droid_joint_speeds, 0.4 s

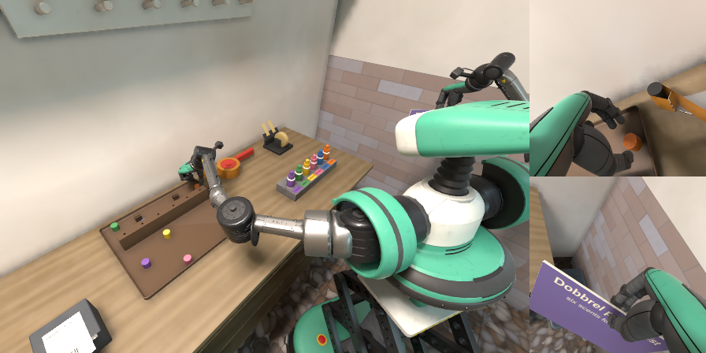R joints 130 87 -73 117 -95 106 -136, 395 -394 342, 0 0 -100, 94 -33 0, 0, tips 15 39 124, 23 52 125, 5 52 125, -10 43 56, -22 42 51. L joints 80 59 -65 60 53 -61 45, 651 543 53, 4 -2 -100, -77 -63 -2, 39, tips 15 -20 124, 24 -73 125, 6 -74 125, -10 -40 66, -21 -39 60. Torso joints 212. Base. Camera -177 538 717, 72 -27 -63, -34 -94 2

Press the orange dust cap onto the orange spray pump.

[0.00, 0.00, 0.00, 0.00, 0.00, 0.00, 0.00, 1.00, 0.000, 0.000, 0.000, 0.000, 0.000, 0.000, 0.000, 0.000, 0.000, 0.000, 0.000, 0.000, 0.000, 0.000, 0.000, -0.08, -0.01, -0.01, -0.01, -0.02, 0.07, 0.05, 0.69, 0.001, -0.017, -0.003, -0.001, 0.010, -0.001, 0.000, 0.009, -0.001, 0.000, 0.000, -0.003, 0.000, 0.000, 0.000, 0.000, 0.000, 0.000, 0.000]
